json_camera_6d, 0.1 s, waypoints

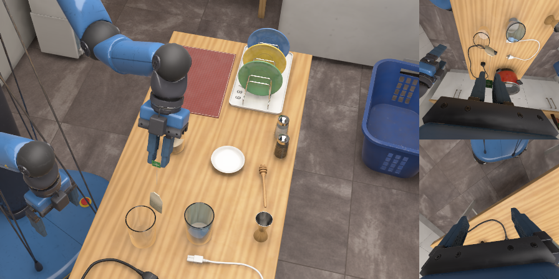R -361 179 1282, -2 62 78, 59 -62 51, 94. L -111 41 1175, -16 88 46, 94 27 -20, 20. Camera 1271, 2 -62 -78
{"right": {"position": [-0.361, 0.179, 1.282], "rotation": [-0.804, -0.477, 0.355, 0.594, -0.620, 0.513], "gripper": 0.094}, "left": {"position": [-0.111, 0.041, 1.175], "rotation": [0.298, -0.398, 0.868, 0.941, 0.275, -0.197], "gripper": 0.020}}

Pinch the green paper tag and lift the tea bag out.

{"right": {"position": [-0.361, 0.179, 1.282], "rotation": [-0.804, -0.477, 0.356, 0.594, -0.620, 0.513], "gripper": 0.094}, "left": {"position": [-0.061, 0.042, 1.176], "rotation": [0.049, -0.443, 0.895, 0.998, 0.064, -0.023], "gripper": 0.016}}
